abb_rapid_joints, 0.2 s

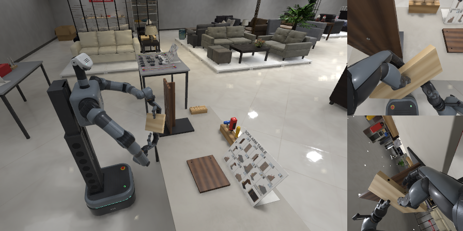R joints 46 49 -116 71 -96 -87 -28, 473 -155 857, 30 55 78, 82 27 -50, 37, tips 17 20 123, 26 74 124, 6 74 124, -15 74 121. L joints 55 36 -56 111 56 -83 108, 522 -68 963, -30 -53 -79, -83 -26 50, 11, tips 17 -33 123, 25 -61 125, 6 -61 124, -14 -60 121. Torso joints 661. Base. Camera 309 -1284 1799, 24 80 -56, 95 -30 -1
T_ROB_R: MoveAbsJ [46.5,48.7,-116.1,71.3,-96.1,-86.9,-27.9], vmax, fine, tool0;
T_ROB_R: g_MoveTo 37.2;
T_ROB_R: Set_thumb [17.2,19.8,123.5];
T_ROB_R: Set_index [26.0,73.5,124.4];
T_ROB_R: Set_middle [5.6,73.6,124.4];
T_ROB_R: Set_ring [-15.0,73.7,121.0];
T_ROB_L: MoveAbsJ [55.2,35.5,-56.4,111.3,56.3,-83.2,108.4], vmax, fine, tool0;
T_ROB_L: g_MoveTo 11.2;
T_ROB_L: Set_thumb [17.0,-33.5,122.9];
T_ROB_L: Set_index [24.8,-61.3,124.6];
T_ROB_L: Set_middle [5.6,-61.0,124.2];
T_ROB_L: Set_ring [-13.8,-60.3,120.9];
Set_torso [661.4];
Set_base [0.0,0.0,0.0];

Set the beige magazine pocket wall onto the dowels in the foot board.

T_ROB_R: MoveAbsJ [47.0,48.1,-117.9,69.7,-99.2,-86.6,-23.7], vmax, fine, tool0;
T_ROB_R: g_MoveTo 37.6;
T_ROB_R: Set_thumb [17.3,20.5,123.2];
T_ROB_R: Set_index [26.4,73.8,124.4];
T_ROB_R: Set_middle [5.6,74.2,124.3];
T_ROB_R: Set_ring [-15.2,73.4,121.0];
T_ROB_L: MoveAbsJ [55.6,38.2,-57.9,113.1,54.4,-83.3,103.4], vmax, fine, tool0;
T_ROB_L: g_MoveTo 0.6;
T_ROB_L: Set_thumb [24.1,-76.7,96.8];
T_ROB_L: Set_index [22.8,-33.2,110.6];
T_ROB_L: Set_middle [5.6,-46.2,117.2];
T_ROB_L: Set_ring [-12.8,-52.5,118.0];
